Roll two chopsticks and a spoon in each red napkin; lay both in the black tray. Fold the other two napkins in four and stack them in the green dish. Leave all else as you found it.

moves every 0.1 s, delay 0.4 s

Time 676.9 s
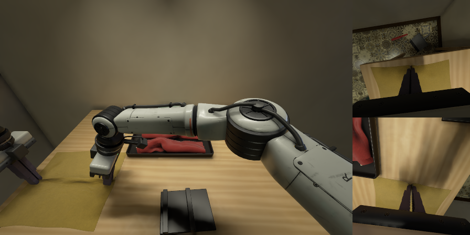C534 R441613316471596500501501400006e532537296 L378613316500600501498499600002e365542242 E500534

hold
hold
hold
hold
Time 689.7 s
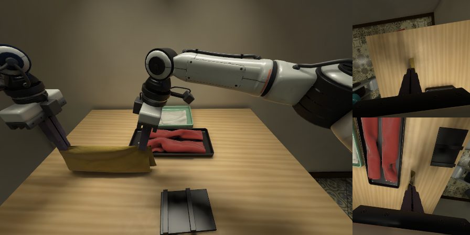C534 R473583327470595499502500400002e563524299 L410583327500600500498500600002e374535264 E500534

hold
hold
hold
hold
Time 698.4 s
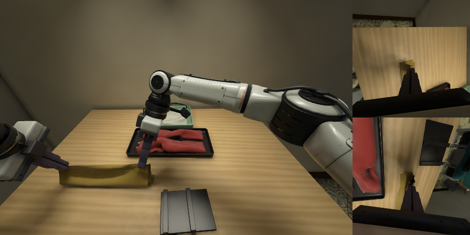C534 R472595318471591470502469405002e557535301 L409596318499593537498463593002e363541235 E500534

R500503495503500500500 L500503496
R500506492505500500500 L500506493499500500500
R500508488507500500500 L500507490498500500500
R501509486508500500500 L500508488497500500500
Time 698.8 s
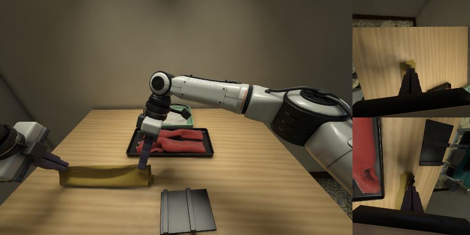C534 R472595318471591471502470405002e558535301 L409596318499593537498463593002e363541234 E500534

R501510486508500500500 L501509488497500500500
R501510486508499500500 L501509488497500500500
R501510486509499500500e509490498 L500509488
R500509486509500501500 L500509487498500500500
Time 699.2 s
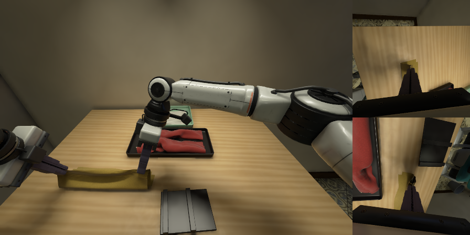C534 R472598313471593479502479402002e563534301 L409598315499594535498465594002e363541232 E500534

R500508486508500500500 L500508487498500500500
R501507487508500500500 L500508487497500500500
R500506487508500500500 L500508487497500500500
R500506488508500500500 L501507487497500500500
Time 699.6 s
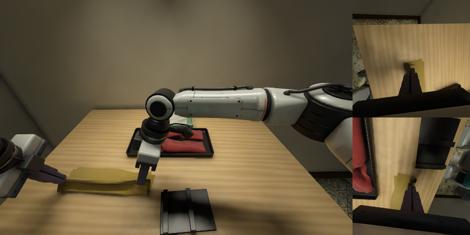C534 R473602307471595491503492400002e567530300 L409602309499595532498468595002e363541229 E500534

R500506488508500500500 L501506487497500500500
R501505488509500500500 L500506486497500500500
R501505488509500500500 L500506486497500500500
R500505488508500500500 L500506487497500500500
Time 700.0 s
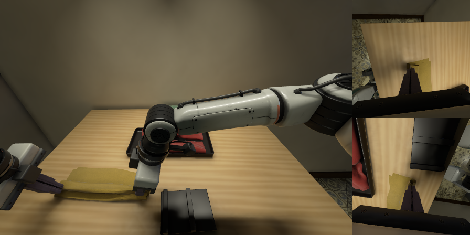C534 R473605302470595503502504400002e567527300 L410606304499596528498472596002e363541226 E500534

R500505490507500500500 L500506488
R500504493505500500500 L500504491498500500500
R500502495504500500510 L500502494499500500510
R500501499502500500507 L500501499499500500507
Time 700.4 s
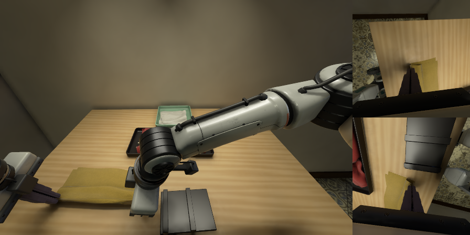C534 R473608296470594516502518402002e564523299 L410608298499597524498476597002e362541223 E500534

R500500502500500500518 L500500502500500500518
R500499505 L500499505
R500498506 L500499506
Re500496499 L500499504
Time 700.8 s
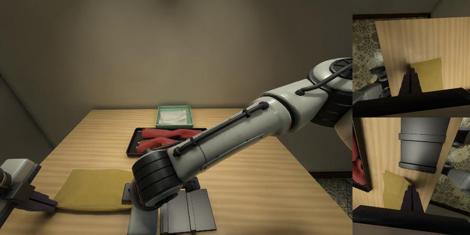C534 R473609293470592523502525403002e561522299 L410610294499598522498478597002e363541222 E500534

hold
hold
hold
R500497500 L500498500
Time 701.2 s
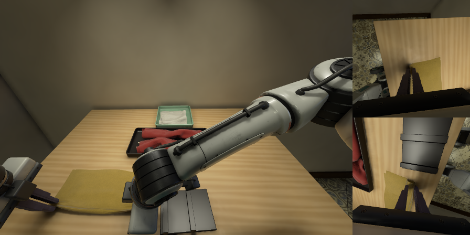C534 R473609295470593523502524403020e562522299 L410610296499598522498478597020e362541223 E500534

R500494500 L500495499
R500491499 L500491499
R500490499 L500489499
R500488499 L500487499
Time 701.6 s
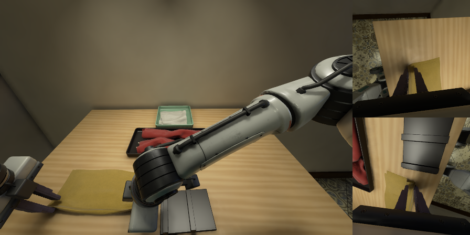C534 R473608295470593523502525403020e562521298 L410609296499598522498478597020e362541223 E500534

R500487499 L500486499
R500488499 L500489499
R500491499 L500492500
L500495500
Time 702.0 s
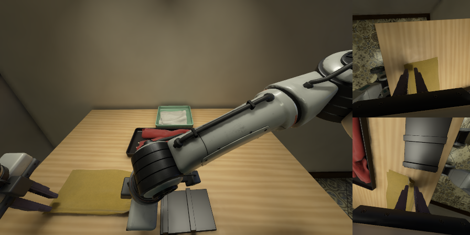C534 R473604295470593523502525403020e563519298 L410605296499597522498478597020e363541223 E500534

R500499500
L500500500
hold
L501501500500500500504
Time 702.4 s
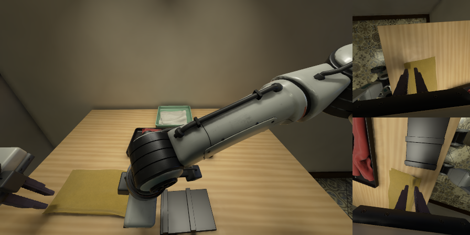C534 R473600295470593523502525403020e564517297 L410601296499597522498478597020e362541223 E500534

R502499502 L503500501499500500500
R504498504499500499503 L506500502498499500516
R508496507497500499500 L510500505497497500500
R511495510495500499506 L515501506496496500512
R513494511494500498500 L518501507496495500500
R513494511495501498503e507501499 L518500507495495499513e505498531
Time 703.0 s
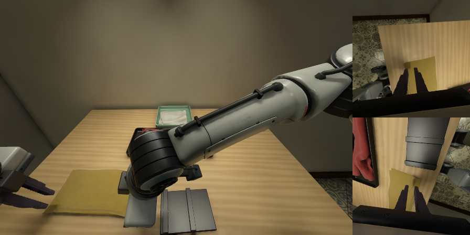C534 R474600295470593523502524403020e565517297 L411601296499598521498479598033e363541225 E500534

R512494511495501498500e512502499 L518500507495495499500e506496531
R512494512495500499500e513502498 L518501507496495500511
R512496513495498499500 L519502507496495500500
R511497513497497498504 L519502507496495499507
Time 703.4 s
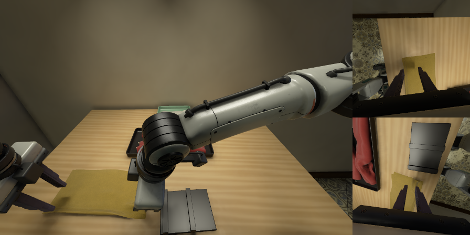C534 R478597299472595516502517402029e571518297 L417601298498599516491484598058e364541238 E500534

R509500513498495497500 L517503508496495499500
R508500514498494497500 L517504508497495499508
R507501514498494498500 L518505508498495499500
R508501514498493498504 L518505508498495499507
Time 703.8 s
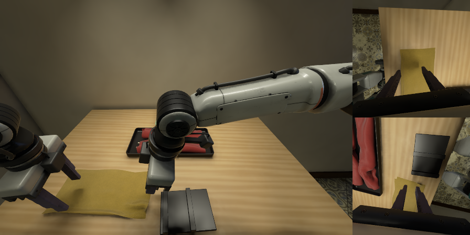C534 R483595305474596509504510401033e576519297 L425602301498600508484491598079e368540251 E500534

R508501514498493498500 L517505508498495499500
R507501514499494498500 L517506508498495499506
R507502514499494498500 L515507507498495499500
R507501514498493498504 L512509506498495499500
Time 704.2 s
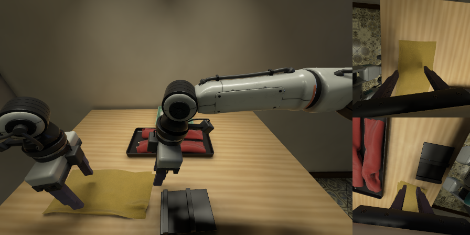C534 R487595311477597503513506401037e576522297 L433603305499600504476496597094e372541261 E500534

R508501513498493498500 L508512504
R507501512499494498500 L503515502
R505501509499496498500 L501512500
R503500506 L500507500
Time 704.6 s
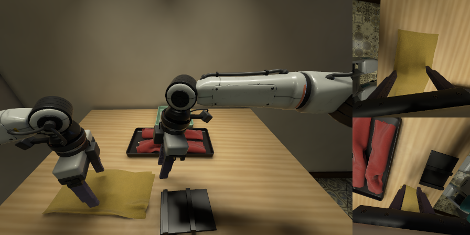C534 R490596317480598498523503403041e576525298 L440606308500600500468500595100e377542268 E500534

R501500503500499500500 L500504500
hold
hold
hold
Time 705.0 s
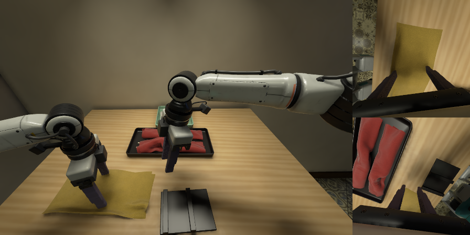C534 R493596321483598495531500405041e575526298 L441611309500600500467500594100e378544269 E500534

hold
L500502500
L500503500
L500504500
L500503500
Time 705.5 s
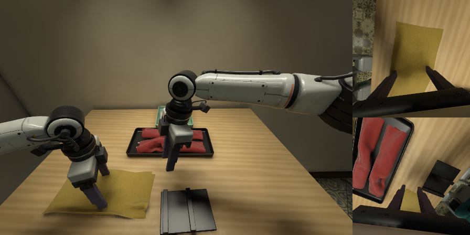C534 R493596322483598494532500405041e575527298 L441612309500600500467500594100e378544269 E500534

L500504499
L500505499
hold
L500504500499501500500
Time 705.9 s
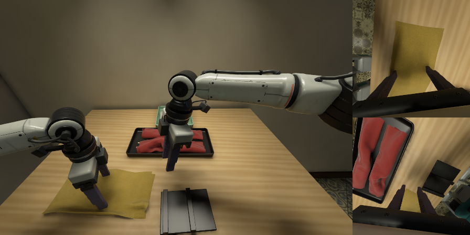C534 R493596322483598495532500405041e575527299 L441613309500600500467500594100e377545269 E500534

L500503500499504500500
L500503500499506500500
L500503499499507500500
L500503499499508500500
L501503500499509500500
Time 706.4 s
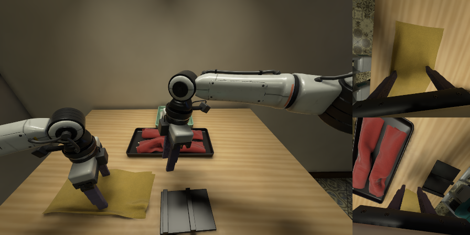C534 R493596322483598495531500405041e575527299 L441613309500600500468500595100e378545269 E500534

L501503500499511500500
L500503500499512500500
L500503500499514500500
L500503500499515500500
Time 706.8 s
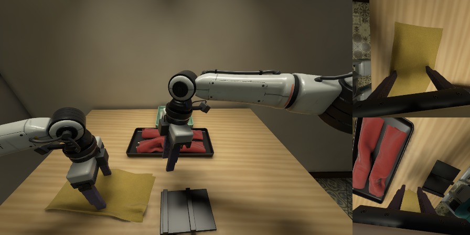C534 R493596322483598495531500405041e575527299 L441613310500600500478500598100e378545270 E500534

L501503500499516500500
L501503499499516500500
L501503499499517500500
L500503500499517500500
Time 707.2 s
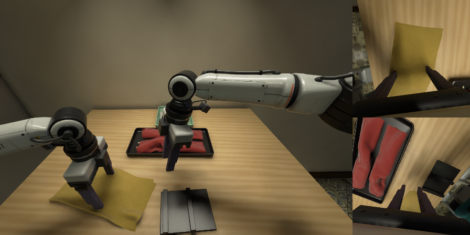C534 R493596322483598495531500405041e575527299 L441613310500600500496500600100e378545270 E500534

L500503500499517500500
L501503500499517500500
L501503500499516500500
L500503500499514500500
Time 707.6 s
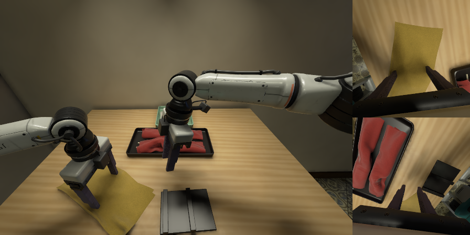C534 R493596322483598495532500405041e575527299 L442613310500600500517500599100e378545270 E500534

L500503499499513500500
L500503499499511500500
L501503499499510500500
L501503499499509500500
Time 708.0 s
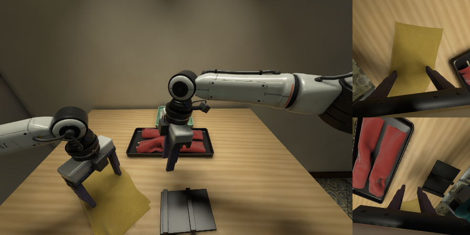C534 R493596322483598495532500405041e575527299 L442613311500600500542500591100e378545270 E500534

L500503499499508500500
L500503500499507500500
L500503500499505500500
hold
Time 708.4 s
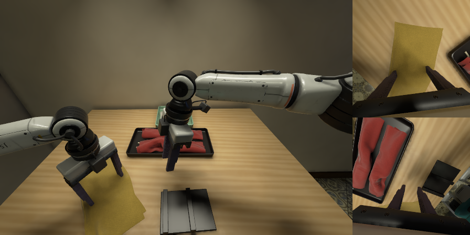C534 R493596322483598495532500405041e575527299 L442613311500600500555500583100e379545271 E500534

hold
L500498498
L499494498500501501496
L497490498500498500500
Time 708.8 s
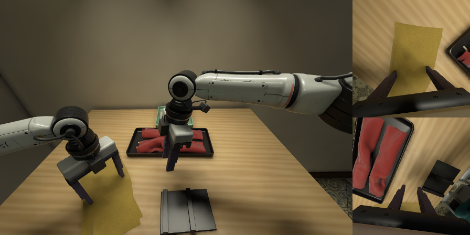C534 R493596322483598495532500405041e575527299 L442613311500600500561500579100e379545271 E500534

L496488498500494500491
L495491498500491500500
L495495497499489499495
L495497497499488499500
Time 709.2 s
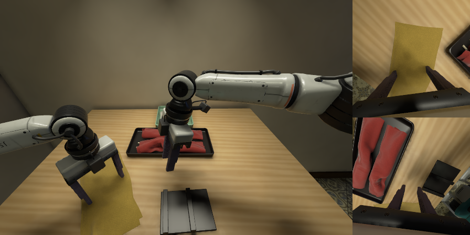C534 R493596322483598494532500405041e575526298 L442611310500600500562500578100e378545270 E500534

R499500500 L495497498500487499494
R497500500500499500500 L495497498500487500500
R493501500e492497501 L495498498499488500495
R487502499500498500500 L495498498499488499500
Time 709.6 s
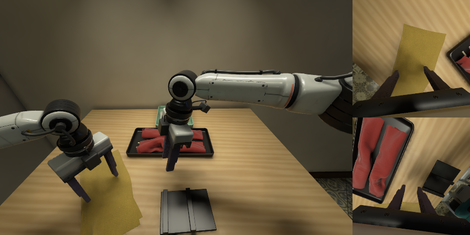C534 R493596322483598495532500405041e575526298 L440608309501600500552500585086e377544268 E500534

R481502499500496500500 L494498497500487499494
R478502500500496500500 L494498497500488499500
R478503500500496500500 L495498498500488499495
R478504499500496500500 L495497498500487500500
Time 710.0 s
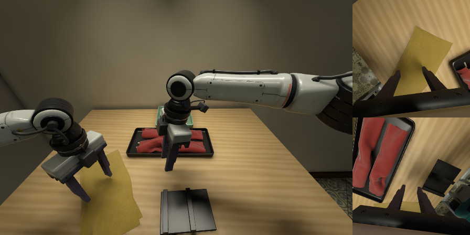C534 R491596322483598494533500405041e571526299 L437607308501600499533500594075e375543265 E500534

R478504498501496500500 L495497498499487500495
R478504498501496500500 L495498498499488499500
R478505498500496500500e478502499 L496499497500488499496
R478506498500496500500e478502498 L496500496500488499500
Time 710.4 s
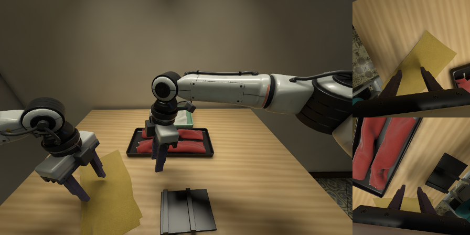C534 R482598322484598493539500408041e562528300 L435606307503600500514500599064e373543262 E500534

R478506498500496501500 L496501497500488499496
R478506497500496500500 L497502497500488500500
R479505496501497500500 L497501497500487500497
R479505495501498500500 L497501496500487499500
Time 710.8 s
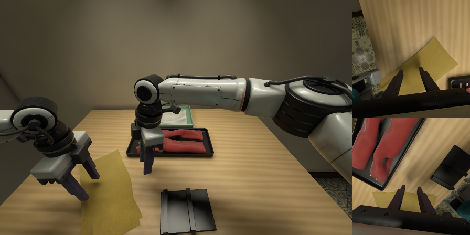C534 R472600321485598492544500410041e552529300 L433605306504600500495500600055e371543259 E500534

R479505495500498501500 L497501496500488499496
R478506495 L497502497500488499500
R480506495500499500500 L497502497500489499500
R488504496 L498501498500493500500
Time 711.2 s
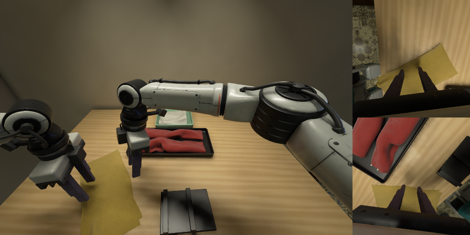C534 R463602319485599492549500413041e542532298 L432606305505600501476500597048e370543256 E500534

R496501499e499508499 L499500499
R500501501e501513502 L500500500500499500500e498496500
R497505499500499500500 L499503499500497500497
R493509498 L498506498501494500500
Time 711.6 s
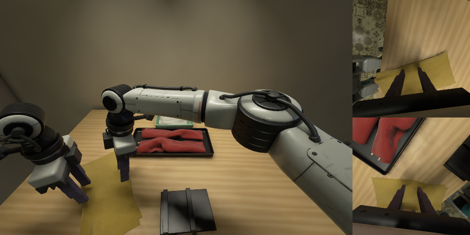C534 R454604317485598491551499414041e534534296 L430606303506600502460501592044e369543254 E500534

R494511498 L499509498500495499500
R498508500 L499508500
R499504500 L500505500500499500500
L500502500
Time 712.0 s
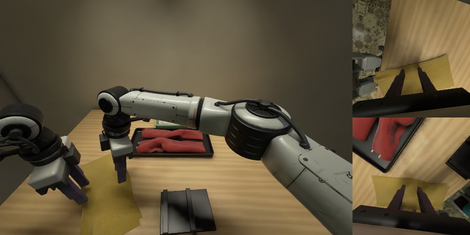C534 R453606316485598491551500414041e532539296 L430607303506600502456500590044e368543253 E500534

R500500500
hold
hold
hold
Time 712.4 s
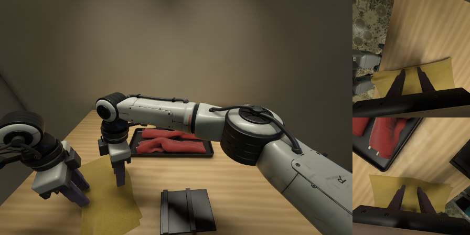C534 R451609316485598491551500414041e532540296 L430610303506600503453501588041e368544252 E500534

R499506498 L500504499
R499511496500500501500 L500508498
R500510497 L500507498
R501505499 L500503499
L500501500
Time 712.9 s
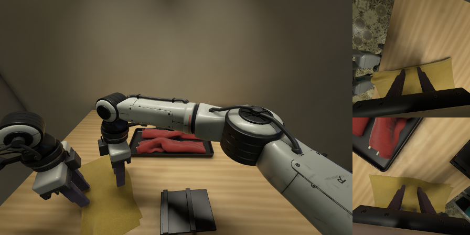C534 R452609316485598491551500414041e532541296 L430610303506600503453500588041e368544252 E500534

hold
hold
R500501500 L500501500
R499503500 L500503500
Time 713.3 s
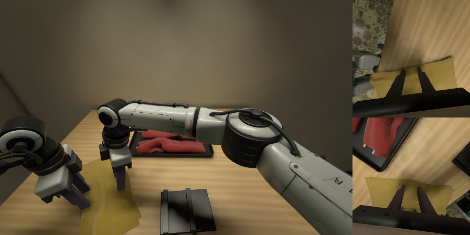C534 R451613315484598491552500414041e533542296 L430613302506600503453500588041e368544252 E500534

R499504500 L500505500
R499505500 L500505501
R499506500 L500506500500500500500
hold
R499505500 L500505500
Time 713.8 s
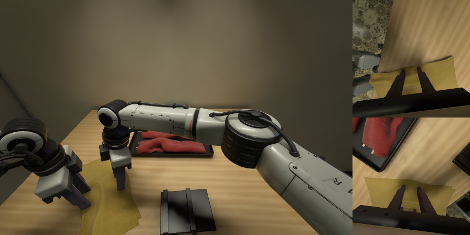C534 R451613315484598491551500414041e532543296 L430613302506600503453500588041e368545252 E500534

hold
hold
hold
R499505500500500500490 L500505500500500499490
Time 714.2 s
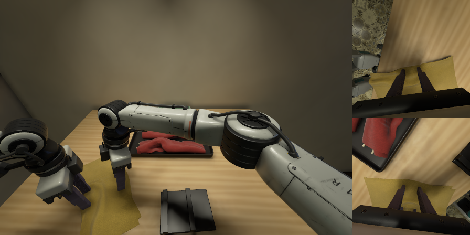C534 R451613315484598491551500414041e532543296 L430613303506600503452500588041e368545252 E500534

R499505500500500500490 L500504500500500499490
R499504500500500500490 L500504500500500500490
hold
L500505500
R499505500500500500503 L500505500499500499503
R499505500500500500495 L500504500499500499494
